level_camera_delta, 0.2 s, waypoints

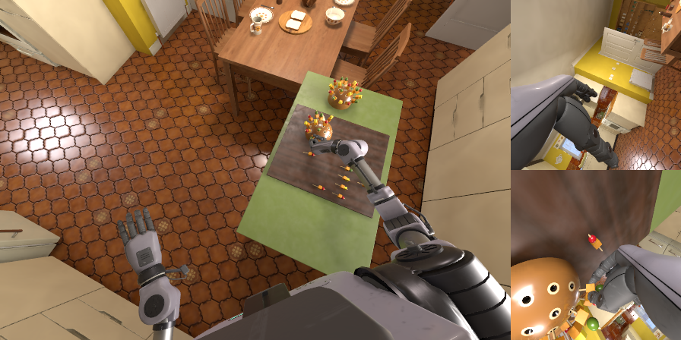R 290 762 423, -25 36 90, -66 62 -43, 1, tips 13 36 123, 21 59 126, 5 45 62, -12 43 56, -28 40 51. L -355 580 -4, -63 61 49, -1 62 -78, 96, tips 15 12 123, 26 -105 124, 5 -106 125, -16 -106 122, -40 -102 103. Base. Camera 840, 0 95 31, 100 0 0

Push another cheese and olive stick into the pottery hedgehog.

R500500501500500500501t501500500i500501500m500499501r500500500l500500500 L501500501m500500500 B500500500
